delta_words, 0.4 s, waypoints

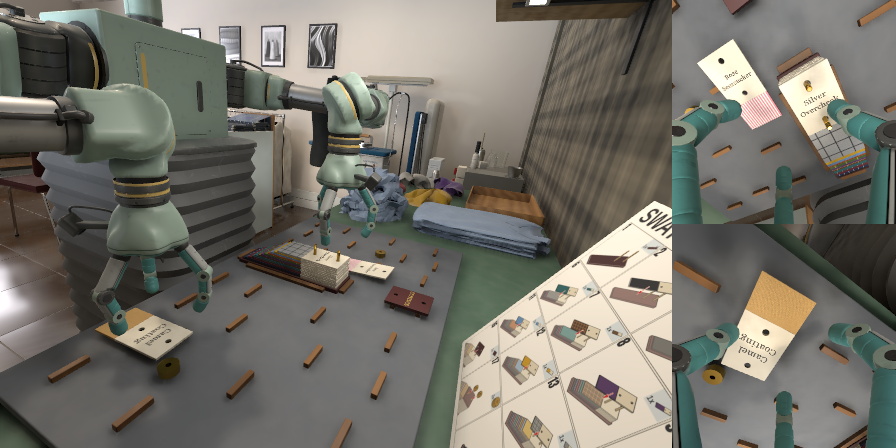R -230 274 381, 0 100 0, 40 0 92, 92, tips 0 -54 147, 46 27 147, -47 27 147. L 23 219 583, 2 100 -1, -44 0 -90, 89, tips 0 53 147, 45 -26 147, -45 -26 147. Base. Camera 330, 3 34 94, 100 -8 0

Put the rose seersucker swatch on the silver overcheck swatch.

R left 9 down 7 near 7 tipaway 0 open 1t500500500i501500500m500500500 L right 71 down 14 away 23 tipnear 2 cw 1 tipright 3 open 3t500501500i502499500m498499500 B500500500
